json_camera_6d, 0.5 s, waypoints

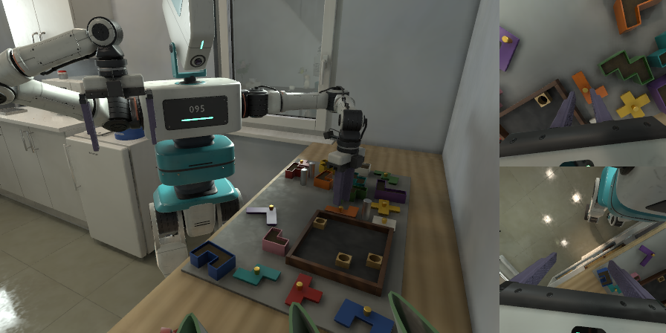R -320 -62 769, 1 92 38, 94 -15 32, 128. L 297 105 967, 0 93 37, 78 -24 58, 36. Base. Camera 537, -1 -92 -38
{"right": {"position": [-0.320, -0.062, 0.769], "rotation": [-0.350, -0.355, 0.867, 0.937, -0.146, 0.318], "gripper": 0.128}, "left": {"position": [0.297, 0.105, 0.967], "rotation": [-0.631, -0.288, 0.720, 0.776, -0.238, 0.585], "gripper": 0.036}, "base": [0.000, 0.000, 0.000]}

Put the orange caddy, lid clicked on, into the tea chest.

{"right": {"position": [-0.320, -0.062, 0.769], "rotation": [-0.350, -0.355, 0.867, 0.937, -0.146, 0.318], "gripper": 0.128}, "left": {"position": [0.301, 0.114, 0.970], "rotation": [-0.645, -0.283, 0.710, 0.764, -0.251, 0.594], "gripper": 0.036}, "base": [0.000, 0.000, 0.000]}
